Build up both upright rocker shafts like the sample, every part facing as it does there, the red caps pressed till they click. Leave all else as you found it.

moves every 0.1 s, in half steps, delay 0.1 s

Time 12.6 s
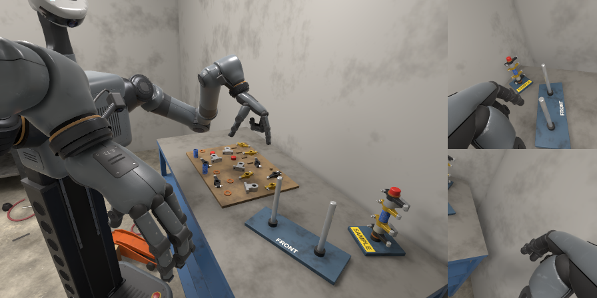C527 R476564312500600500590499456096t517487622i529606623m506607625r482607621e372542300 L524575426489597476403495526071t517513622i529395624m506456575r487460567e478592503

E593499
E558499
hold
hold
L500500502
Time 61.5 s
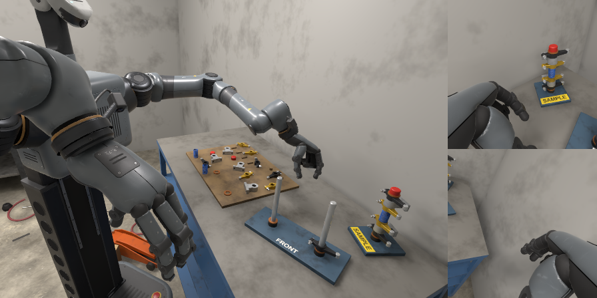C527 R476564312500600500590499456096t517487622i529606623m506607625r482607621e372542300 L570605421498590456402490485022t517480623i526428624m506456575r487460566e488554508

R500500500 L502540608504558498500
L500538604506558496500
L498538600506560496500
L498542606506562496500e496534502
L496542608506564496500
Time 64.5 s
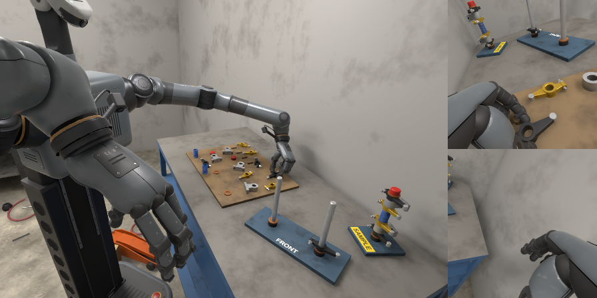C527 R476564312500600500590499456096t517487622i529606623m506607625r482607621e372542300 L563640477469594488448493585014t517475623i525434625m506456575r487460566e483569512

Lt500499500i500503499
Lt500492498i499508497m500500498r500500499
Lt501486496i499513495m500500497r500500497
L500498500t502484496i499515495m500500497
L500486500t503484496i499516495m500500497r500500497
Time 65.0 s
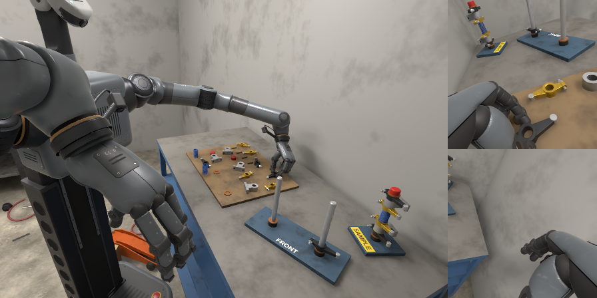C527 R476564312500600500590499456096t517487622i529606623m506607625r482607621e372542300 L563640477469594488448493585011t516473623i525437625m506456573r487460565e483569512

L500468498m500500497r500500497
L498440492500492500500m500500497e487460528
L494418480500482500500m500500497r500500497e477444542
L485414456500464500500e461430555
L477422432500446500500m500500497r500499497
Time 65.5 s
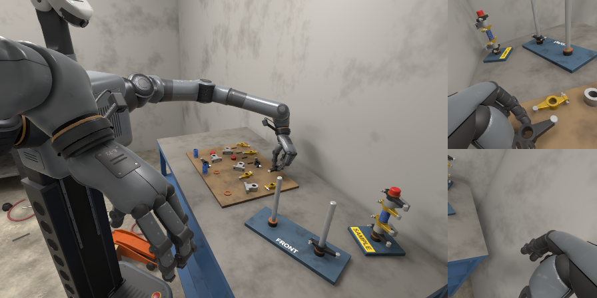C527 R476564312500600500590500456096t517487622i529606623m506607625r482607621e372542300 L563629475469594487443493582010t516473623i525437625m506456568r487460561e480561518

L471438425498440500500
L471452427498442500500m500500497r500499498
L473460428498444502500
L475460428498446502500
L475460426498446502500m500499499r500499499
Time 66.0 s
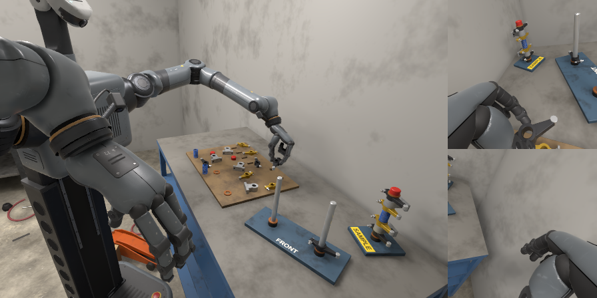C527 R476564312500600500590499456096t517487622i529606623m506607625r482607621e372542300 L556613457480595474410493542010t516473623i525437625m506456564r487458557e470544528

L471458423498440502500
L468454415498434500500
L468450407500430500500
L470446405500426500500
L472448406500428500500e580546417
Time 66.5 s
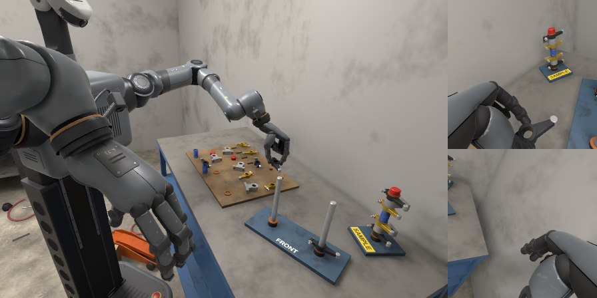C527 R476564312500600499590499456096t517487622i529606623m506607625r482607621e372542300 L548601435498594467401493486011t516473623i525437625m506455563r486457556e474547524

L472452408500430500500e582538390
L475460424500442500500
L479470444502460500500
L487482472502476502500t505484496
L496494492
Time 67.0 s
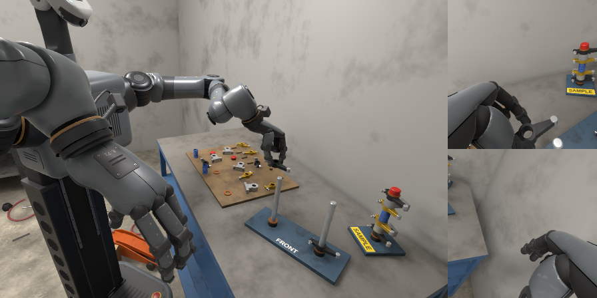C527 R476564312500600500590499456096t517487622i529606623m506607625r482607621e372542300 L542589414517594470424494436011t516473623i525437625m506455563r486457556e492556500

R500498504 L500500500
hold
hold
L502502488500498500500
R498500498 L503504470498496500500
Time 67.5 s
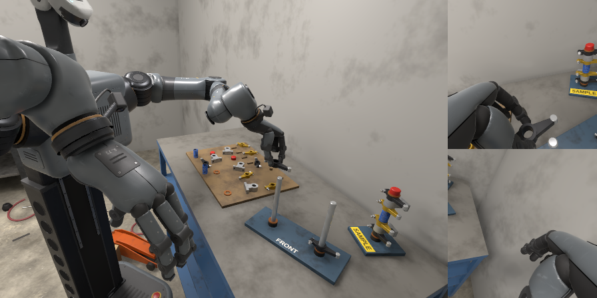C527 R476564312500600499590499456096t517487622i529606623m506607625r482607621e372542300 L542588413518594471427493432011t517473623i525437625m506455563r486457556e493556497

L505504458498496500500
L505504460498496500500
L505508472
L504512490
L502512502
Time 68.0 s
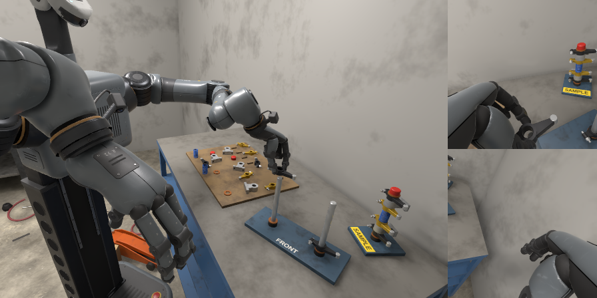C527 R476564312500600500590499456096t517487622i529606623m506607625r482607621e372542300 L543590404518594471429492430011t517473623i525437625m506455563r486457556e496558488

L504514506
L504514506
L504514504500498498500
L502514502
L500516500500500500500
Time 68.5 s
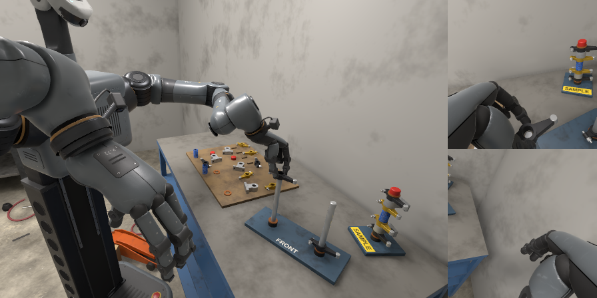C527 R476564312500600500590499456096t517487622i529606623m506607625r482607621e372542300 L544594405519594471429492430011t517473623i525437625m506455563r486457556e495560489

L498526500e500504500
L498540500e498508504
L500558500
L500576500
L498588500
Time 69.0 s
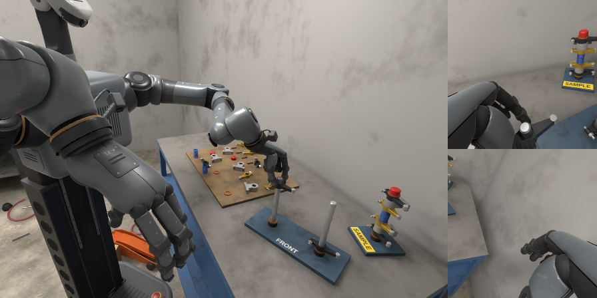C527 R476564312500600500590499456096t517487622i529606623m506607625r482607621e372542300 L544603404519594471429492430011t517473623i525437625m506455563r486457556e495563489

L498592502e494532498
L498590502
L498584500
L498568502
L498546500
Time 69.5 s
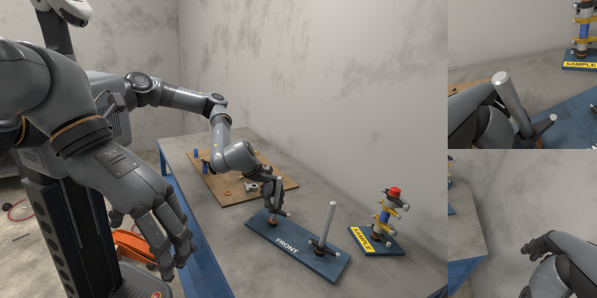C527 R476564312500600500590499456096t517487622i529606623m506607625r482607621e372542300 L544628404519594471429492430011t517473623i525437625m506455563r486457556e493573488

L498526500
hold
hold
hold
L500502500t502489497i499511496
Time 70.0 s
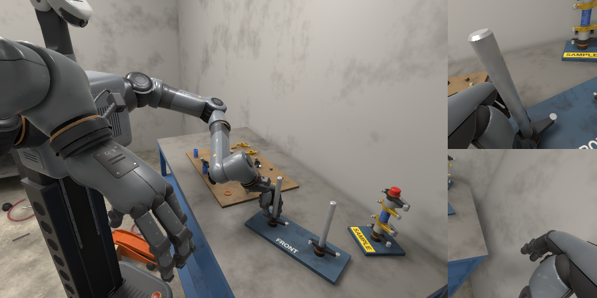C527 R476564312500600500590499456096t517487622i529606623m506607625r482607621e372542300 L544634404519594471429492430011t517473623i525437625m506455563r486457556e492576488

Lt501497499i500503499
L498502502t500501500i500499500
Lt500501500i500499500
Lt500502500i500498500
L500496500t500502500i500498500
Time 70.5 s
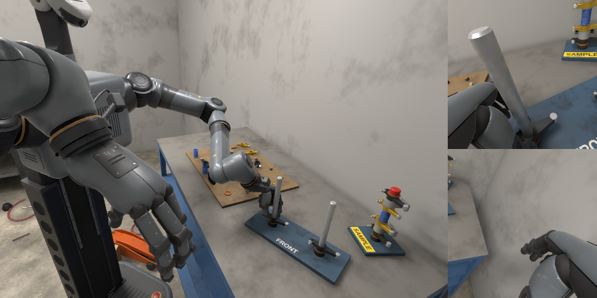C527 R476564312500600500590499456096t517487622i529606623m506607625r482607621e372542300 L544635404519594470429492430014t517475623i525435625m506455563r486457556e492576488

L500476500t500506500i501492500m500501502r500501502
L496454506t500511500i501488500m500501506r500501505e504474514
L481448530t500515500i502485499m500502507r500502507
L465452555500502500500t499513500i501487500m500501507r500502506
R500498504 L459466579500512500500t500507500m500500506r500501505
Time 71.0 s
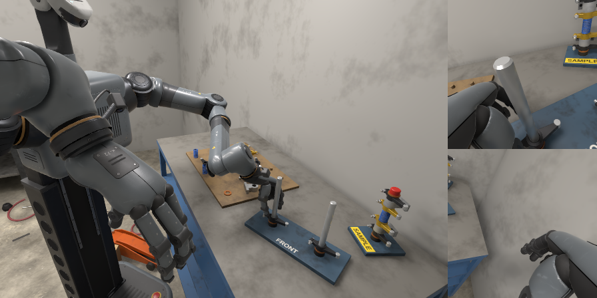C527 R476564312500600500590499456096t517487622i529606623m506607625r482607621e372542300 L542627407519594470429492430030t517486624i526423625m506456568r487459561e492572492

L464478589498528500500t500502500i500497500
L478490588496548500500
L492500582496566500500r500500501e426414611
R498500498 L499504576496576498500e418406596
L501504574494578500500e419408571
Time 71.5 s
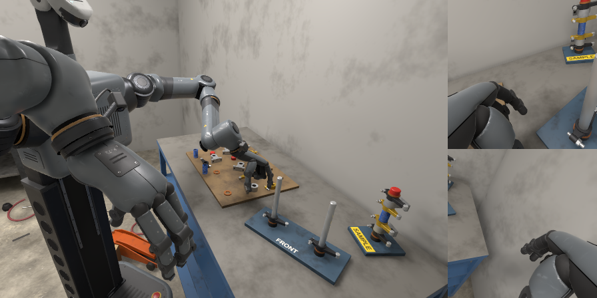C527 R476564312500600500590499456096t517487622i529606623m506607625r482607621e372542300 L535622429508593464410492458040t517493623i527415625m506457574r487460566e479557520

L501502568494572500500e437422541
L505502562494564500500
L507502554494556500500
L507500544496544500500
L507502538498538500500
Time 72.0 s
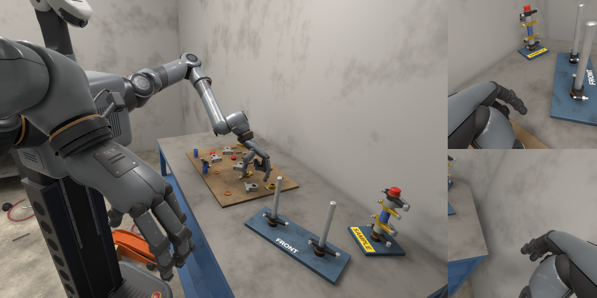C527 R476564312501600500590499456096t517487622i529606623m506607625r482607621e372542300 L534624446484591463402491520040t517492623i527415625m506456574r487460566e464539531

L505504536498536500500
L503502534498536502500
L501504536500540502500
L501504536500546502500
L499504538498548504500
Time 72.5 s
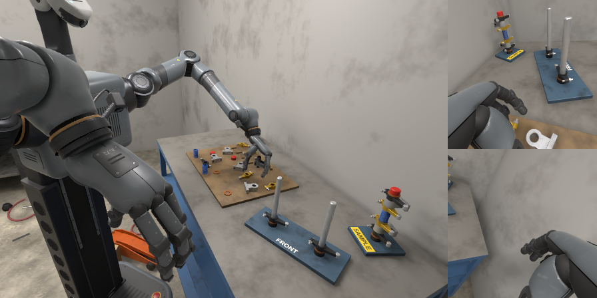C527 R476564312501600500590499456096t517487622i529606623m506607625r482607621e372542300 L535625456471591469416491553040t517492624i527415625m506456574r487460566e464537530

L499504546498556504500
L499504558498570504500
L497506562498578506500
L497508564498578506500
L497508564500576506500
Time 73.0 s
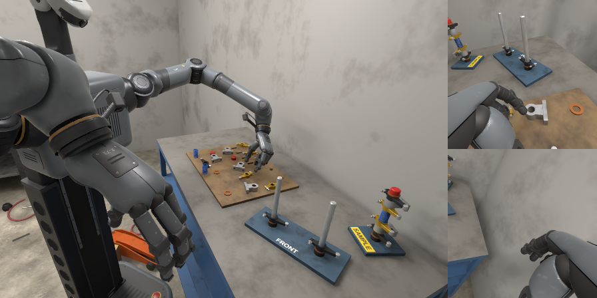C527 R476564312501600500590499456096t517487622i529606623m506607625r482607621e372542300 L534625471455589489458490590040t517492624i527415625m506456574r487460566e472545526

L495508562502574506500
L493508550502562504500
L495504536502544504500
L496502520504526502500
L498502508
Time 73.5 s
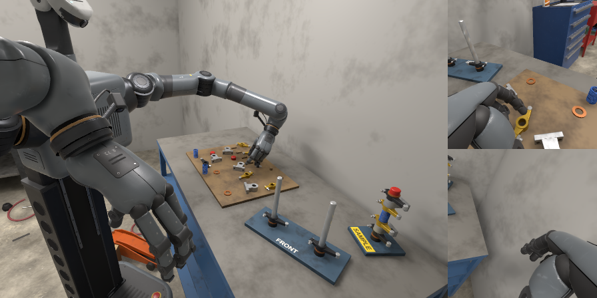C527 R476564312500600500590499456096t517487622i529606623m506607625r482607621e372542300 L533627486453587516516491598040t517492624i527415625m506456574r487460566e481556517

hold
hold
L484516508500498500500
L468534517
R500500502 L462542523500496500500
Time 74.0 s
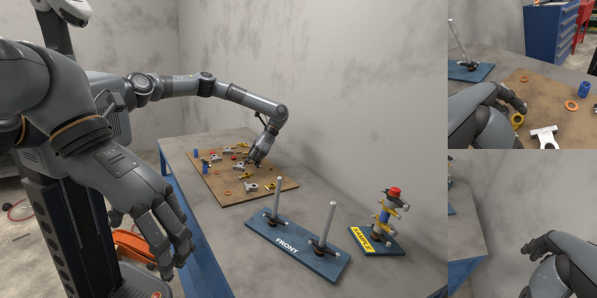C527 R476564312500600500590499456096t517487622i529606623m506607625r482607621e372542300 L532628488454587519520489597040t517492624i527415625m506456574r487460566e481556517

L468542521
L482540510
R500500498 L494532500
L500518498
hold
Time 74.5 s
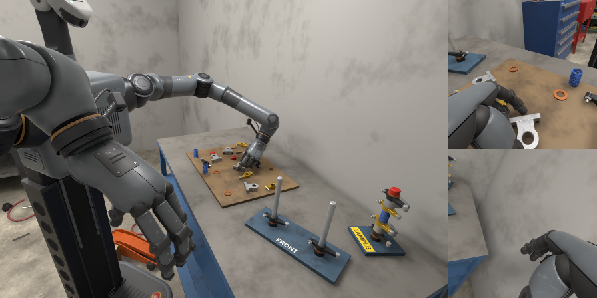C527 R476564312500600499590499456096t517487622i529606623m506607625r482607621e372542300 L526639491454587518518490598040t517492624i527415625m506456574r487460566e478558521

hold
hold
hold
Lt500498500i500503500
Lt500496500i500505500
Li500505500
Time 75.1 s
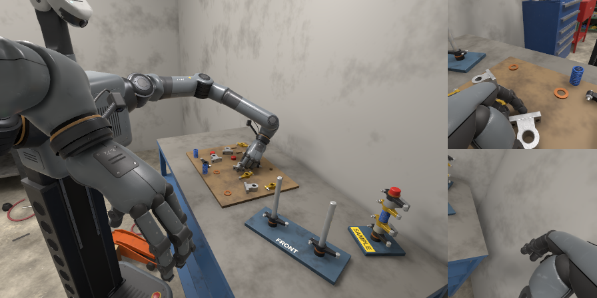C527 R476564312500600500590499456096t517487622i529606623m506607625r482607621e372542300 L526640491454587518518490598040t517492624i527416625m506456574r487460566e478558520

Lt500497500i500505500
Lt500497500i500505500
Li500505500
Lt500497500i500501500
Li500504500
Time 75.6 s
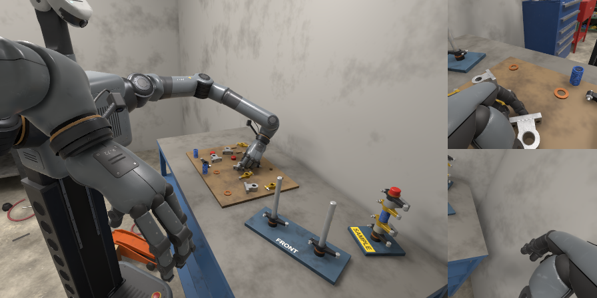C527 R476564312500600500590499456096t517487622i529606623m506607625r482607621e372542300 L526640491454587518518490598032t517488624i526423625m506456574r487460566e478558520

Lt500489499i499511498m500500498r500499498
Lt501482498i499518496m500500497r500500497
L500498500t502481497i499519495m500500497r500500497
L500484500t502479497i498520496m500500497r500500497
L502466498500498500500t503479497m500500497r500500497
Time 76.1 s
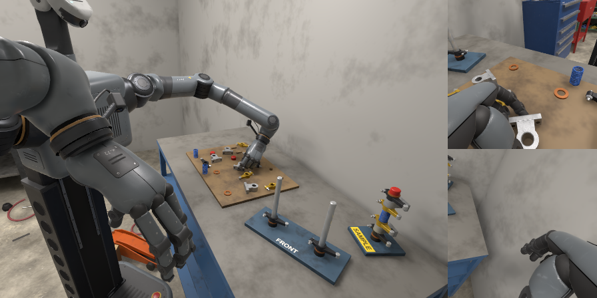C527 R476564312500600500590499456096t517487622i529606623m506607625r482607621e372542300 L526639491454587518518489598029t515486623i526425625m506456571r487460563e478558520

L506440488500492500500m500500497r500500497
L512422474500480500500i498520495m500500497r500500497
L525424448500458500500
L539438423500438502500t505480497m500500497r500499498
L544452409498428502500
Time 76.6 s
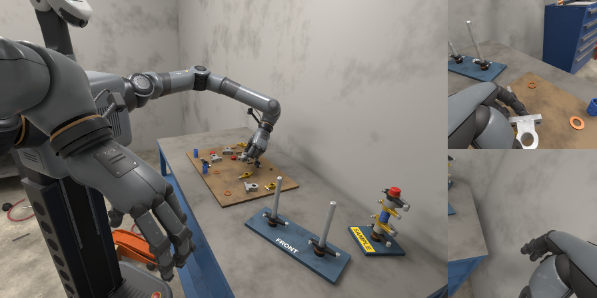C527 R476564312500600500590499456096t517487622i529606623m506607625r482607621e372542300 L530623483451587507495489599029t515486623i526425625m506456567r487460559e475551523

L546460405498426500500
L544462405500424500500m500499498r500499498e482464510
L542462405500424500500
L540466407500426498500
L536470411500428498500
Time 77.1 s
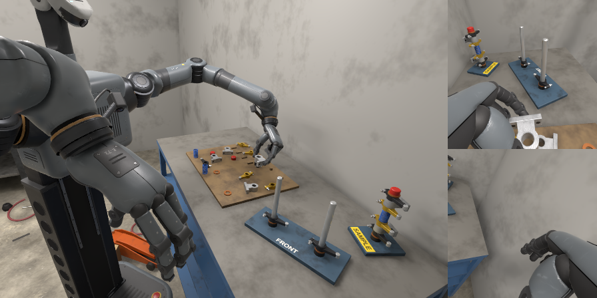C527 R476564312500600500590499456096t517487622i529606623m506607625r482607621e372542300 L542612456457587475434488574029t516486624i526425625m506455564r487458556e472543526

L534470415498434498500
L529472421498440498500
L525474426498444500500
L525474424498446500500
L527476421500446498500
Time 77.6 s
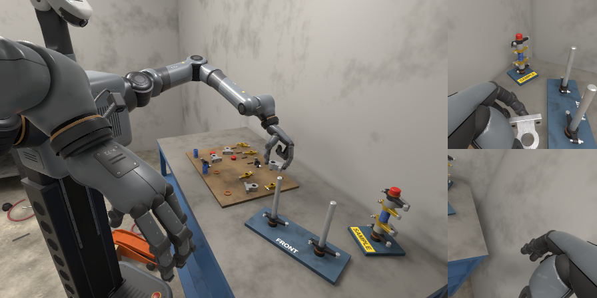C527 R476564312500600499590499456096t517487622i529606623m506607625r482607621e372542300 L551604434478587455404488525029t516486624i526425625m506455564r487458556e473541525

L528476415500440498500
L532470405500432498500e563538433
L536466397500426498500e574536403
L538464389502424498500e580534371
L538466387502424498500e571526343
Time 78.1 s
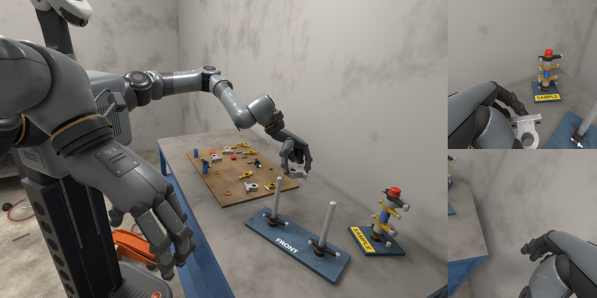C527 R476564312500600499590499456096t517487622i529606623m506607625r482607621e372542300 L560596410508586450407489465029t516486624i526425625m506455564r487458556e487549509

L536466391502426500500t505479497r500499500e553516325
L530470403502434498500e531504329
L521478428502450498500
L513486460502468498500
R500496504 L506490484
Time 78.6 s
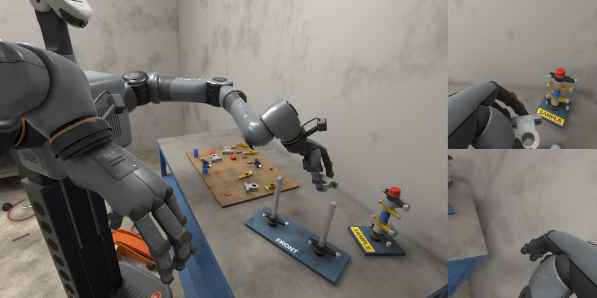C527 R476564311500600500590499456096t517487622i529606623m506607625r482607621e372542300 L569588386534587463440490421029t517486624i526425625m506455564r486457556e498552468

hold
hold
hold
L506502484500498500500
R498500498 L509504466
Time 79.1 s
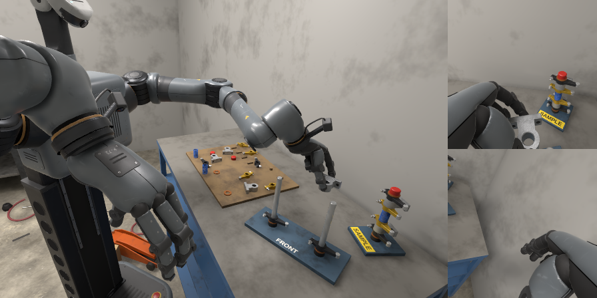C527 R476564312500600499590499456096t517487622i529606623m506607625r482607621e372542300 L570588385536586465443490418029t517486624i526425625m506455564r486457556e498552463

L511504460
L511504468500498500500
L508506484
L504512498
L504514504
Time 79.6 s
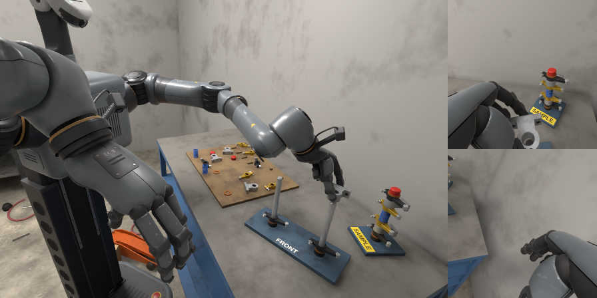C527 R476564312500600500590499456096t517487622i529606623m506607625r482607621e372542300 L573590377536587465445490417029t517486624i526425625m506455564r486457556e496553452

L504514504
L504514504
L504514502
L502514500
L498518500
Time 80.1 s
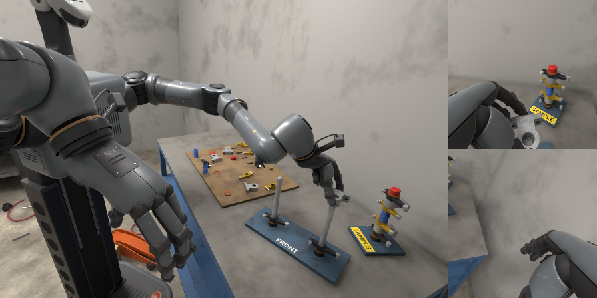C527 R476564312500600500590499456096t517487622i529606623m506607625r482607621e372542300 L574594378536587465444490417029t517486624i526425625m506455564r486457556e496555453

L498536500
L498558500e498520498
L498582500e496530496
L498596500e492538496
L498604502
